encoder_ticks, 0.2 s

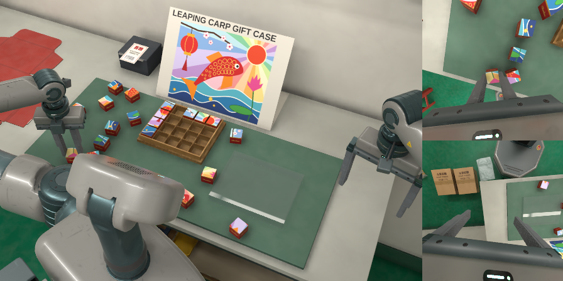R joints 104 35 -84 102 -76 101 -118, 579 -160 1051, -1 0 -100, -12 99 0, 128. L joints 81 117 -91 130 87 -81 -121, 238 595 854, 0 0 -100, 72 -69 0, 35. Torso joints 630. Base. Camera -91 -339 1921, 46 47 -75, 71 -70 -1
3230,2442,1094,3204,1187,3201,705,128,2975,3384,1010,3524,3043,1131,671,35,630,0,0,2048

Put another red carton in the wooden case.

3228,2443,1093,3205,1186,3199,705,128,2991,3375,1057,3530,3076,1079,722,30,632,0,0,2048
